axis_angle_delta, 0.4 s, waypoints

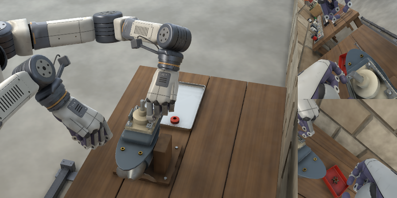R 462 -103 289, 0 0 -100, 100 -10 0, 7, tips 17 31 106, 18 63 108, 6 43 74, -10 40 67, -21 39 59. L 582 95 228, -3 1 -100, 11 99 0, 19, tips 18 -23 107, 18 -69 108, 6 -45 63, -10 -43 56, -22 -41 51. Base. Camera 767 -799 1012, -18 76 -62, 98 20 -3

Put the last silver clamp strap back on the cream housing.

right position: 0.0 0.0 0.0; rotation: -0.29 0.60 0.75 0.1; thumb: 0.0 0.0 0.0; index: -0.1 0.0 0.0; middle: 0.0 0.0 0.0; ring: 0.0 0.0 0.0; little: 0.0 0.0 0.0
left position: 0.0 0.0 -0.5; gripper: 0.4; thumb: 0.0 -0.9 -0.4; index: 0.1 0.9 -0.4; middle: 0.0 0.0 0.0; ring: -0.1 0.0 0.1; little: 0.1 0.1 0.1
base: 0.0 0.0 0.0
